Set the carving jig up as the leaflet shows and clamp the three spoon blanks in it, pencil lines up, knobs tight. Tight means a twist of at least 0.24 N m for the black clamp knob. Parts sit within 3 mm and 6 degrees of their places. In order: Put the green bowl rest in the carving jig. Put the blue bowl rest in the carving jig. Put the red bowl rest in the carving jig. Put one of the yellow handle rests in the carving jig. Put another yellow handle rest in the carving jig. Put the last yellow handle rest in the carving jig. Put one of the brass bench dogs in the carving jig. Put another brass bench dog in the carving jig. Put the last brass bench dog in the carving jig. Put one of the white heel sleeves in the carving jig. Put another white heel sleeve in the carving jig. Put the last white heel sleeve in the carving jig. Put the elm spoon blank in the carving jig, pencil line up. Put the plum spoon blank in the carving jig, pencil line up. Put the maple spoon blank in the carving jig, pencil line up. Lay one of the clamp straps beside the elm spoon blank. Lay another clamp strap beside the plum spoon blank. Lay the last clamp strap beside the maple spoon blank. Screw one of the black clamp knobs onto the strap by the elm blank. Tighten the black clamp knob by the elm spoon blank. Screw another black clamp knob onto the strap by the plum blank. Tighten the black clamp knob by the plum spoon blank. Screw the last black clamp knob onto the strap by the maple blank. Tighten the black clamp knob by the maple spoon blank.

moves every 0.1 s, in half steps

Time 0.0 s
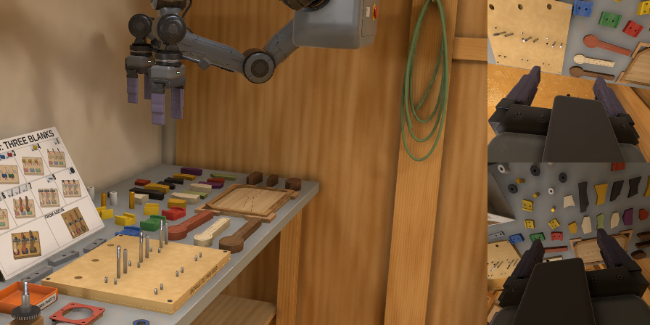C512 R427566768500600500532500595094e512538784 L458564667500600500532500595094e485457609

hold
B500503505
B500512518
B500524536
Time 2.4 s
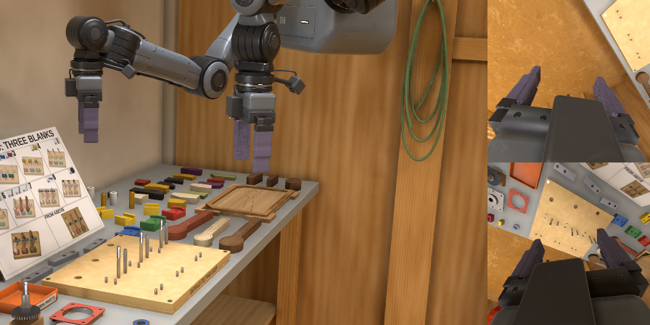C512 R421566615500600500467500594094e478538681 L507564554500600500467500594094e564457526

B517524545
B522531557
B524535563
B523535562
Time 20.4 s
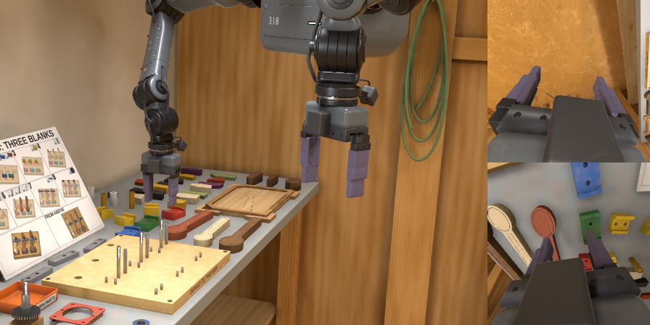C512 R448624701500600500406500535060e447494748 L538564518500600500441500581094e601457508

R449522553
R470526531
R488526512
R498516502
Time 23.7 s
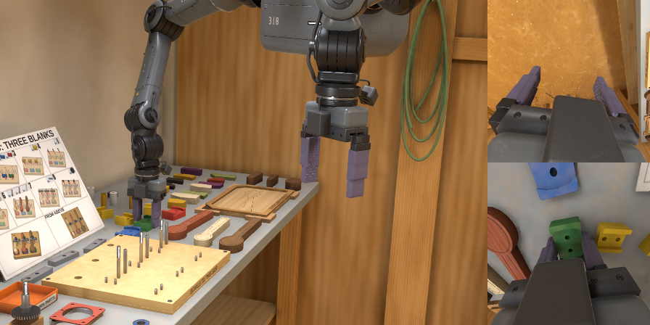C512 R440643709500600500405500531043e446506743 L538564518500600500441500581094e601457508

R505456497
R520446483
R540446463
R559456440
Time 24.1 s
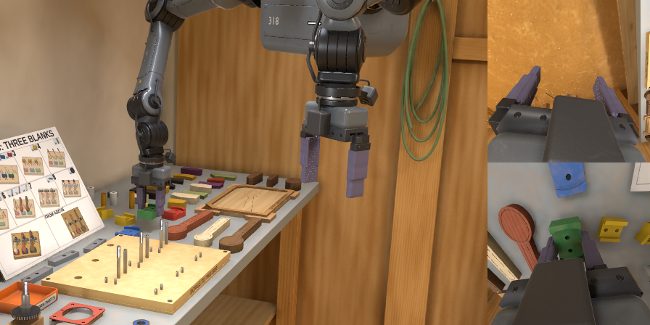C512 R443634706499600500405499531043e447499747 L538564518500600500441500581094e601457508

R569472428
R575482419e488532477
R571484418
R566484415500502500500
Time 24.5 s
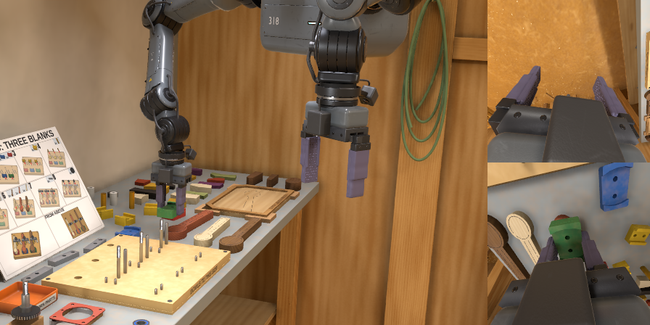C512 R459627687499600500405499531043e445505743 L538564518500600500441500581094e601457508

R566488413
R561490408
R557492407
R551494404
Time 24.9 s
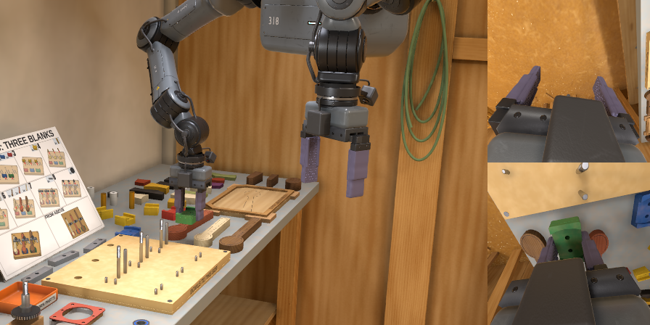C512 R473625668499600500405499532043e443520731 L538564518500600500441500581094e601457508

R546496401e493580399
R532498396e496572387
R523504394
R506516405
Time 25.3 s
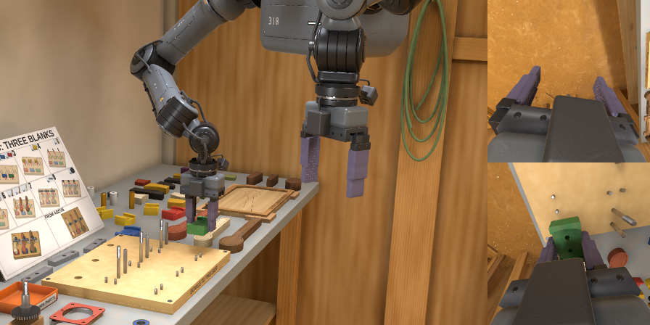C512 R481625645499600500405500532043e443536708 L538564518500600500441500581094e601457508

R495526424
R490530457
R495530485
R498520500
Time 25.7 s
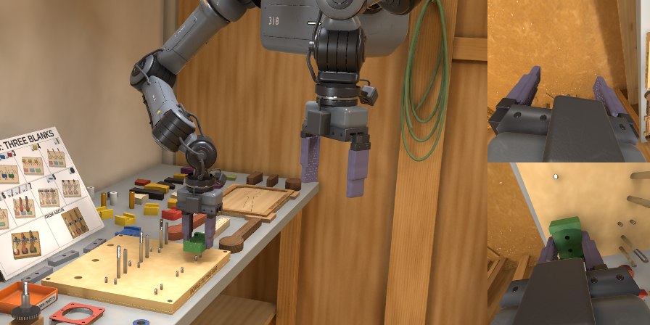C512 R479631634499600500405499532043e445541698 L538564518500600500441500581094e601457508

hold
hold
hold
hold
R502504500
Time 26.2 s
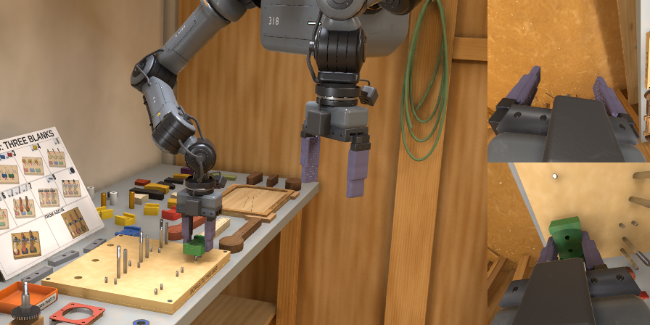C512 R479632634499600500405500532043e445541698 L538564518500600500441500581094e601457508

R504508501
R502510500
R500512500
R500514500
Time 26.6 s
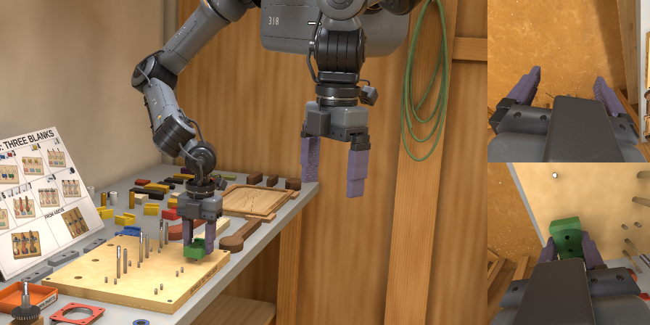C512 R480634634499600500405499532043e445542698 L538564518500600500441500581094e601457508

R502512500
R500512500
R500514500
R500510500
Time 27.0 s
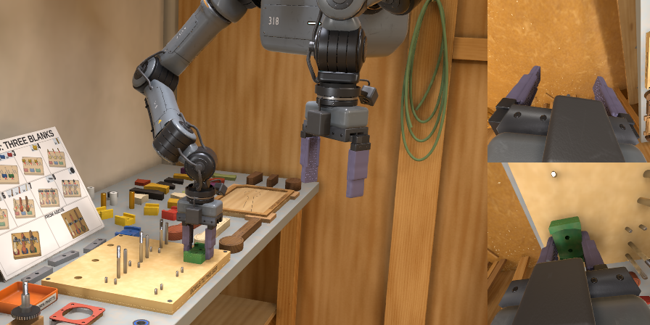C512 R480637634499600500405499532043e446542698 L538564518500600500441500581094e601457508

hold
hold
R500500500500500500514
R500500500500500500507
hold
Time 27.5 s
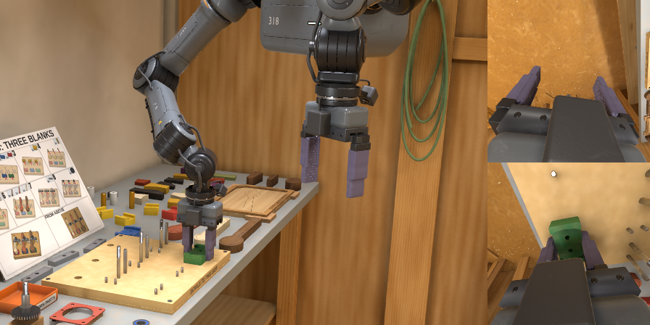C512 R480637634500600500405500532051e446542698 L538564518500600500441500581094e601457508

hold
hold
hold
R500490500
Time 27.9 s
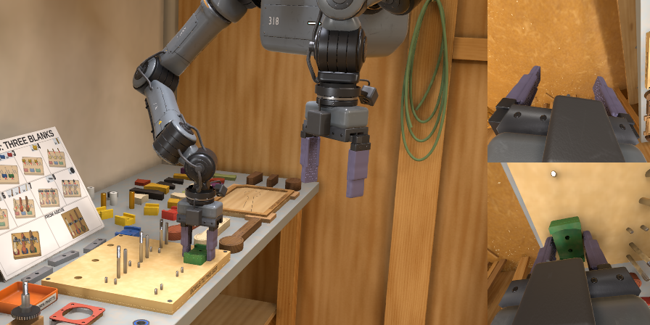C512 R480637634500600500405500532050e446542698 L538564518500600500441500581094e601457508

R500470500
R500450510
R501434529500498500500e480478519
R488436553500498500510e474462540
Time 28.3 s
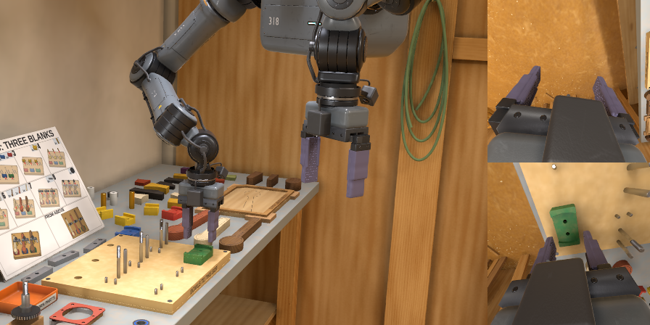C512 R480627637500600499405500532050e444540701 L538564518500600500441500581094e601457508

R465452573500498500500
R447470583502498500500
R433482583
R426490575500498498500
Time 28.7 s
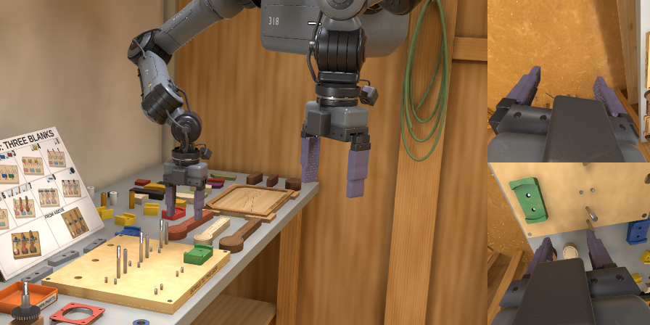C512 R467619656499600500405499530060e440527719 L538564518500600500441500581094e601457508

R420496574
R417502569500496500500
R414506565
R414512563
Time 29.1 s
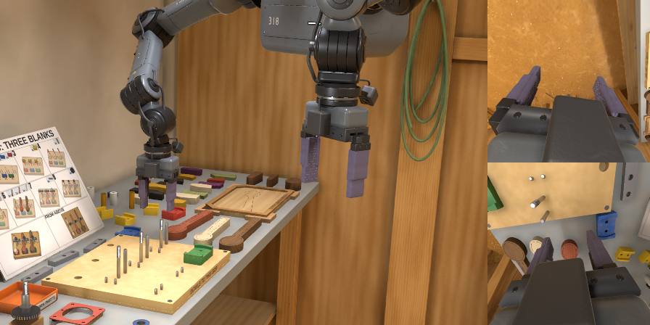C512 R449620671500600500404500528060e440512734 L538564518500600500441500581094e601457508

R414516563500498500500
R418524555
R428534545498498502500
R453538532
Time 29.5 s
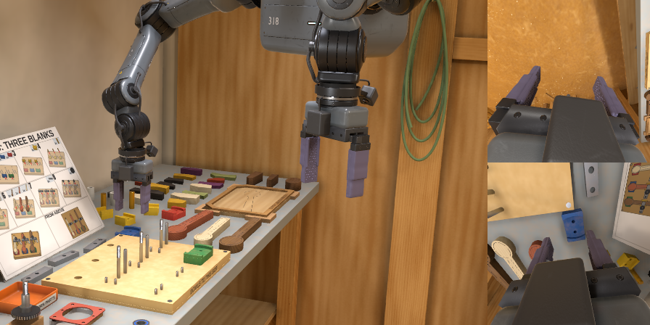C512 R432626682500600500404500527060e442507738 L538564518500600500441500581094e601457508

R479536516
R495526503
hold
hold
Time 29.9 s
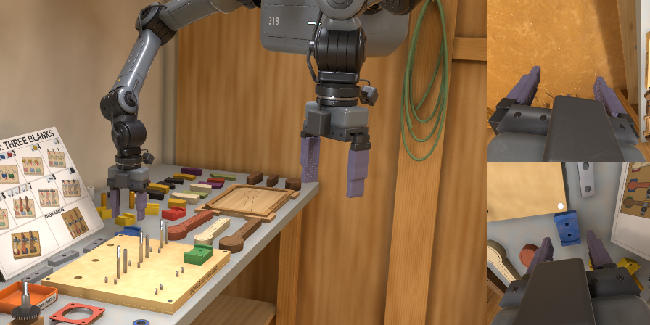C512 R431630683499600499404500527060e442509738 L538564518500600500441500581094e601457508

hold
R500516500
R500534500e495518483
R500546498
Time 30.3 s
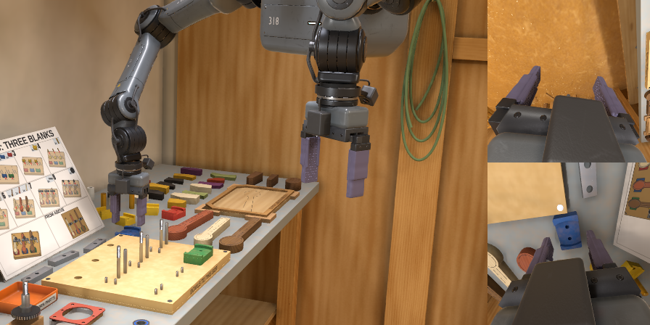C512 R431635683499600500404500527060e441511736 L538564518500600500441500581094e601457508

R498548498
R502542502
R500528502
R498512500
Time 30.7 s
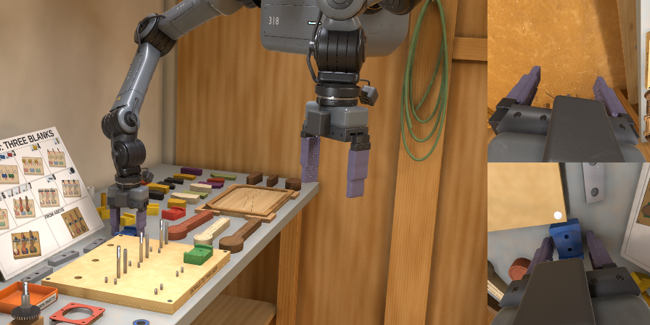C512 R431643683499600500404500527060e442516733 L538564518500600500441500581094e601457508

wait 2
R500500500500500500460
R500500500500500500460
R500500500500500500460
hold
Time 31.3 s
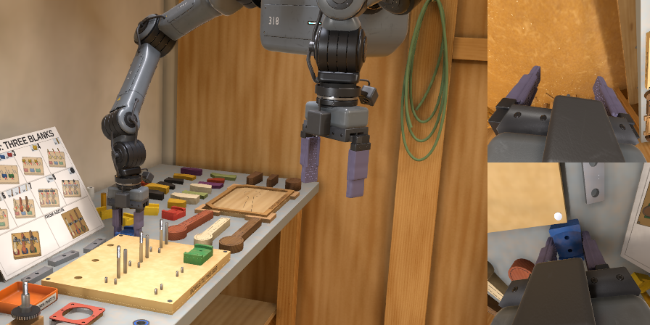C512 R431643683499600499404499527044e442516732 L538564518500600500441500581094e601457508

R500500500500500500460
R500500500500500500490
R500490500500500500490
R500470500500500500490
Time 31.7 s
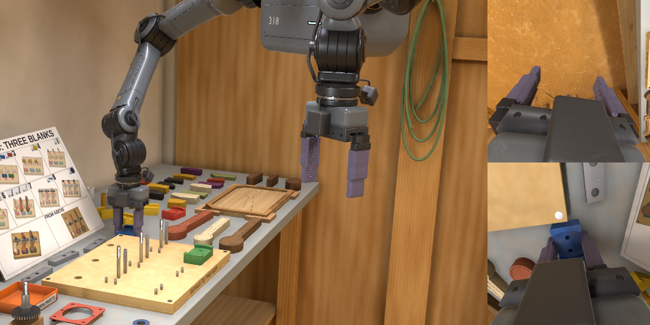C512 R431641683499600499404499527043e442516733 L538564518500600500441500581094e601457508

R500446498
R503424494
R512416478
R525422454502502498500
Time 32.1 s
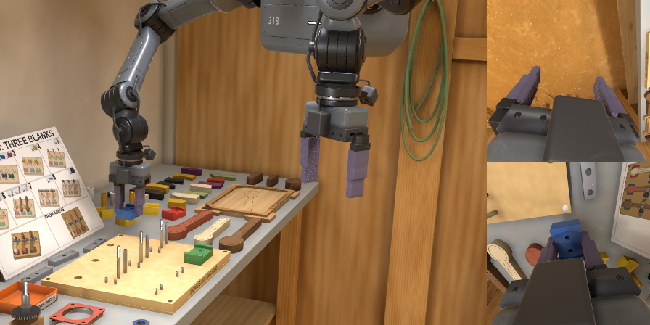C512 R433625680499600500404499527043e441507737 L538564518500600500441500581094e601457508

R538438432
R545454417
R548468410500502500500
R549480408e477546432
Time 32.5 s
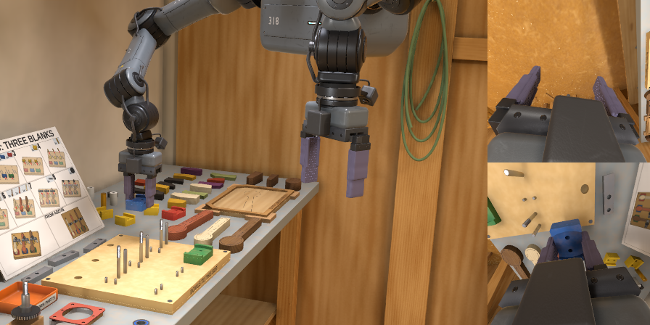C512 R443615662499600500404499529043e438512731 L538564518500600500441500581094e601457508

R551488408500502498500
R551492406
R553500406500502500500
R551506406e484536393
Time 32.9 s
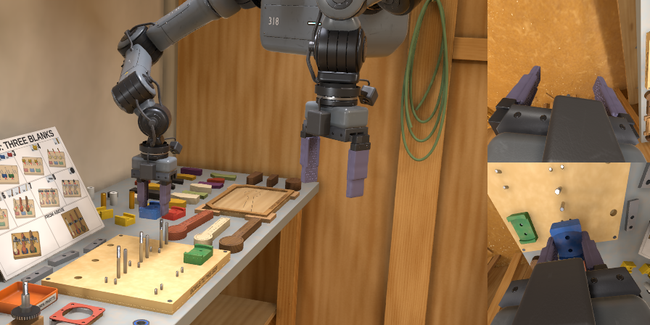C512 R454615641500600500405500530043e434524712 L538564518500600500441500581094e601457508

R551510406500502500500e475514379
R547514407500502500500e479504376
R548522412e500516386
R548530412500502500500e520530398
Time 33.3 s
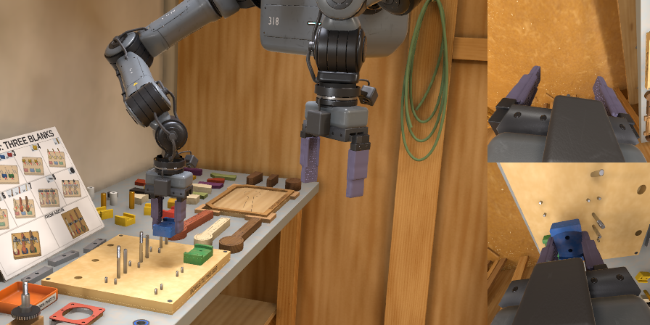C512 R464619621499600500405499531043e431527686 L538564518500600500441500581094e601457508

R544542421e531536416
R534552439500502500500e534532439
R521550463e527524465
R509540483
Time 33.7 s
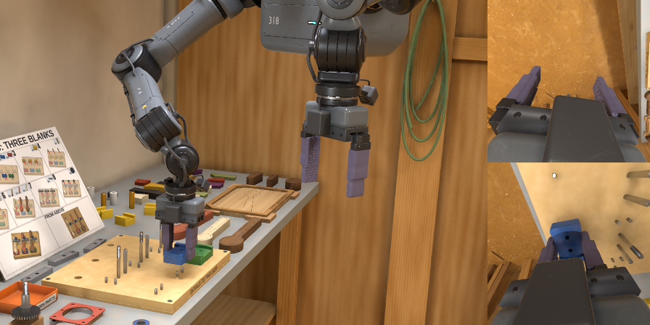C512 R471629609499600501405499532043e438534671 L538564518500600500441500581094e601457508

R501526496
hold
hold
hold
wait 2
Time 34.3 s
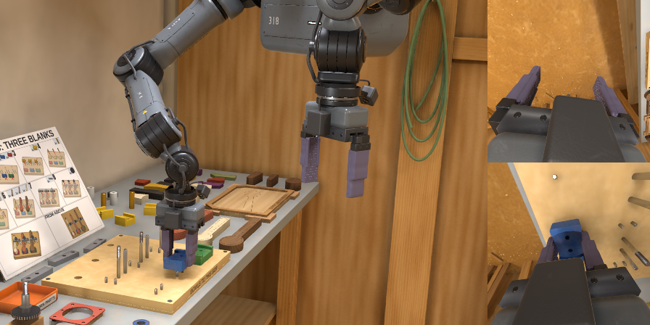C512 R471632609499600500405499532043e439535671 L538564518500600500441500581094e601457508

R502504500
R504508501
R502512500498500500500
R500512500
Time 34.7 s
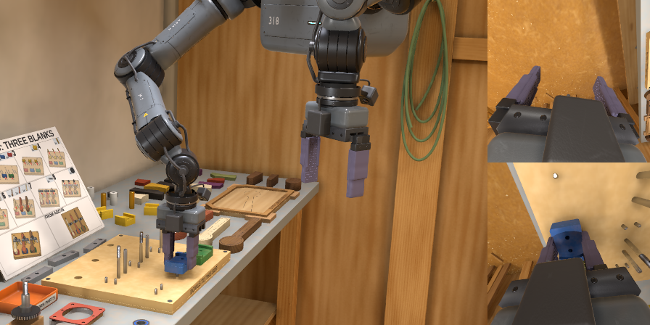C512 R471634609500600500405500532043e440536671 L538564518500600500441500581094e601457508

R500512502
R500512498
R500514500
R500514500
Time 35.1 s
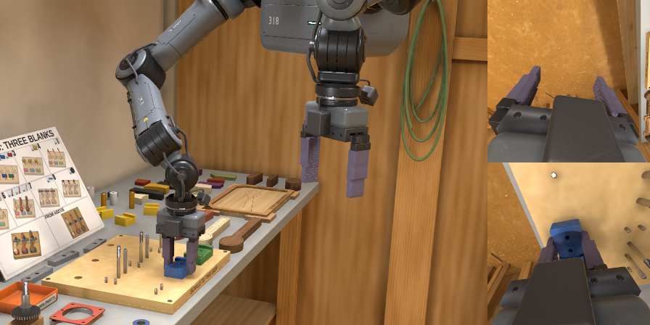C512 R471636609500600500405500532043e441537671 L538564518500600500441500581094e601457508

R500510500
hold
hold
R500502500500498500514
R500502500500498500507
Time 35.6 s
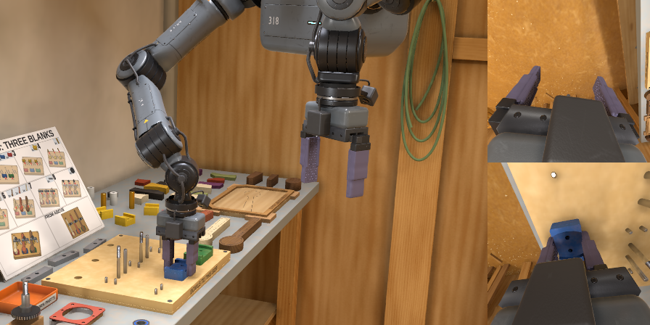C512 R471637609499600499405500532043e441537671 L538564518500600500441500581094e601457508

hold
hold
hold
hold
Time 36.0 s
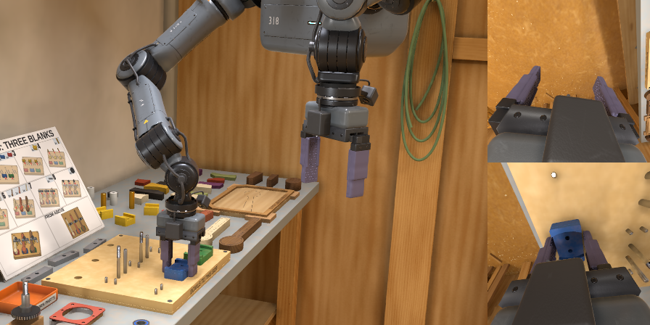C512 R471637609499600499405500531050e441537671 L538564518500600500441500581094e601457508

R500488500
R500470500
R504454511500496500500
R513444529500490500500
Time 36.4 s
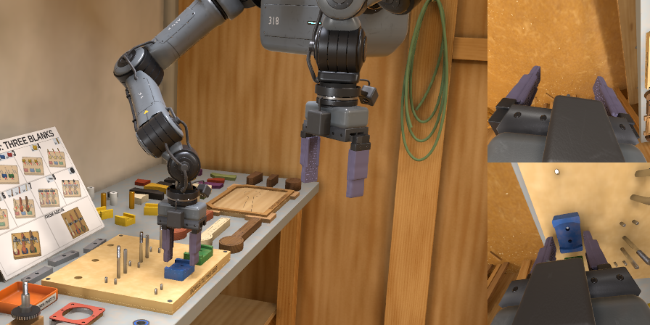C512 R472630611500600499404500529050e439535672 L538564518500600500441500581094e601457508

R520450553500482500528
R524466578502474500500e476480548
R526480599502468500500
R520488604500468500500
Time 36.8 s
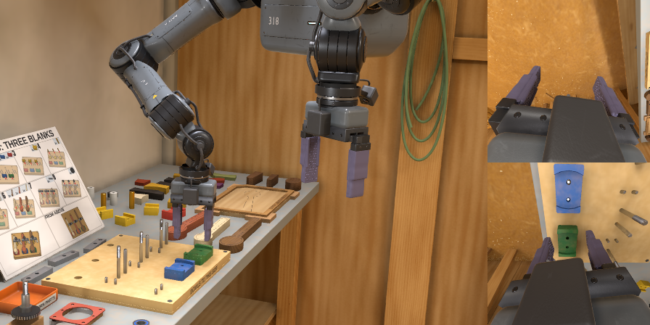C512 R477623629499600499400499509065e434531683 L538564518500600500441500581094e601457508

R514492605500470498500
R508494604502470498500
R504496605502468500500
R500496604500468500500
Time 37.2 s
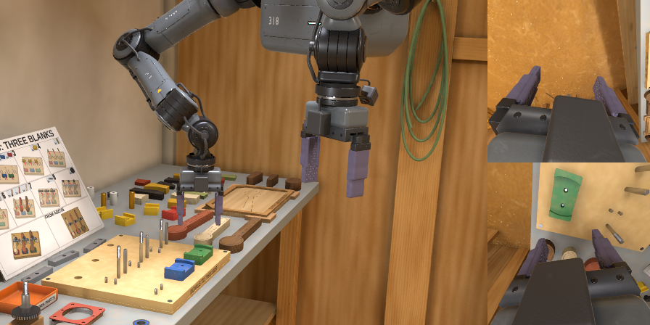C512 R479621652499600500401499485078e433526703 L538564518500600500441500581094e601457508

R494498605500468500500e504446605
R490500604500468500500e510438604
R486500603500470500500e520432606
R484500605500470500500
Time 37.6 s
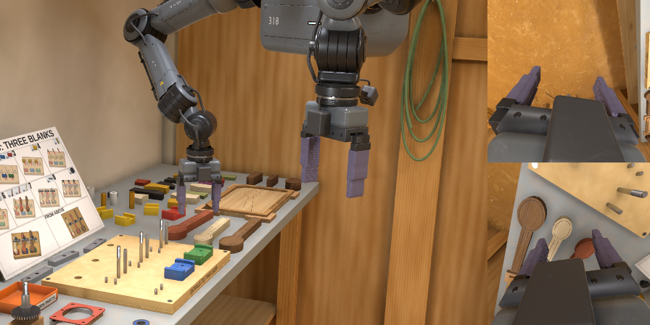C512 R476621675500600500407500463078e436513726 L538564518500600500441500581094e601457508

R480500602498468500500
R476502601498468500500
R474504603500468500500
R470506600500468500500
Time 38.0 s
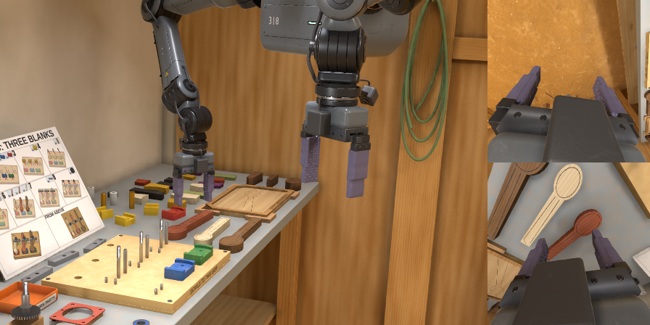C512 R471622698500600500419500442078e444498745 L538564518500600500441500581094e601457508

R469506598500466500500
R465508597500468500500
R461510596500468500500
R459512596500468500500
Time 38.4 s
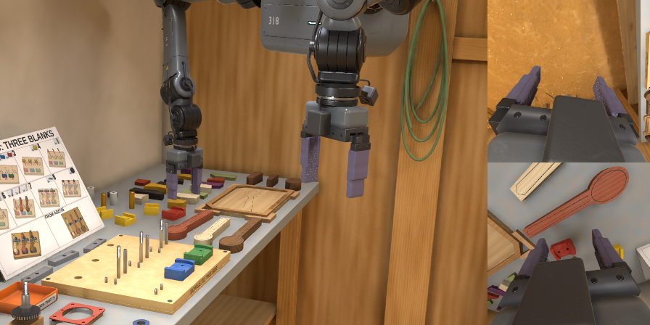C512 R463624719500600500435500424078e451487753 L538564518500600500441500581094e601457508

R460514588500470500500
R463518576500474500500
R471524553500480500500
R484526528500488502500
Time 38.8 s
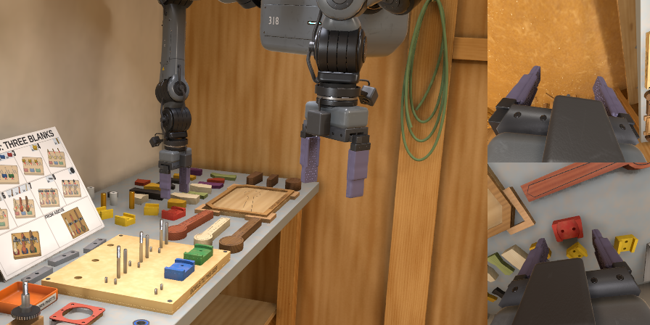C512 R456628734500600500450500413078e452485754 L538564518500600500441500581094e601457508

R496522509
hold
hold
hold
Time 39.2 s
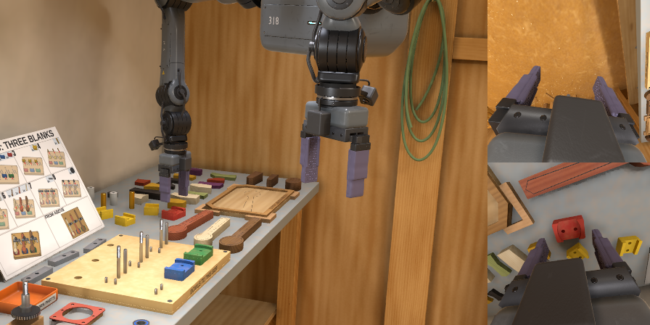C512 R456630734499600500451499413078e451487753 L538564518500600500441500581094e601457508

R500516498
R498534500
R498548500
R500550500
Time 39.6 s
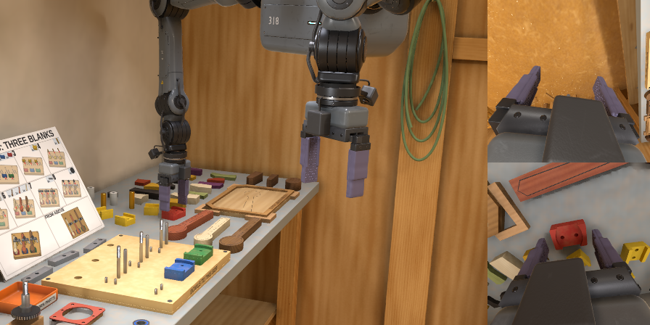C512 R455638734499600500451499413078e449493750 L538564518500600500441500581094e601457508

R500540498
R500526500
R498514502
hold
